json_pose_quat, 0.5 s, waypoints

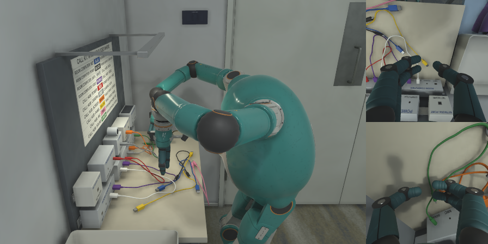R 436 -281 53, 2 -1 -100, 49 87 0, 19, tips 0 -18 129, 12 17 131, -12 17 130. L 363 238 182, 4 0 -100, 1 100 0, 23, tips 0 20 145, 12 -20 146, -12 -19 147. Base. Camera 284 1058 682, 1 -93 -38, -100 -1 -1
{"right": {"position": [0.436, -0.281, 0.053], "rotation": [0.010, 0.252, 0.968, 0.000], "gripper": 0.019, "thumb": [0.000, -0.018, 0.129], "index": [0.012, 0.017, 0.131], "middle": [-0.012, 0.017, 0.130]}, "left": {"position": [0.363, 0.238, 0.182], "rotation": [0.018, 0.003, 1.000, -0.001], "gripper": 0.023, "thumb": [0.000, 0.020, 0.145], "index": [0.012, -0.020, 0.146], "middle": [-0.012, -0.019, 0.147]}, "base": [0.000, 0.000, 0.000]}

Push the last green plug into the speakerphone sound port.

{"right": {"position": [0.412, -0.272, 0.000], "rotation": [-0.002, 0.310, 0.951, -0.002], "gripper": 0.018, "thumb": [0.000, -0.019, 0.130], "middle": [-0.012, 0.018, 0.131]}, "left": {"thumb": [0.000, 0.021, 0.145]}}
